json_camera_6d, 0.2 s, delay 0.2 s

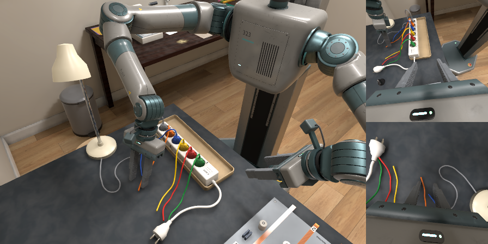R -146 189 827, -19 89 42, -83 -38 41, 40. L 215 125 701, -40 19 90, 81 -38 44, 66. Camera 708, 0 -75 -66
{"right": {"position": [-0.146, 0.189, 0.827], "rotation": [-0.526, 0.273, -0.806, -0.829, -0.376, 0.414], "gripper": 0.040}, "left": {"position": [0.215, 0.125, 0.701], "rotation": [-0.430, -0.903, 0.003, 0.811, -0.385, 0.441], "gripper": 0.066}}

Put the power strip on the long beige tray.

{"right": {"position": [-0.141, 0.160, 0.805], "rotation": [-0.529, 0.268, -0.805, -0.827, -0.377, 0.417], "gripper": 0.040}, "left": {"position": [0.215, 0.125, 0.701], "rotation": [-0.430, -0.903, 0.004, 0.811, -0.384, 0.441], "gripper": 0.066}}
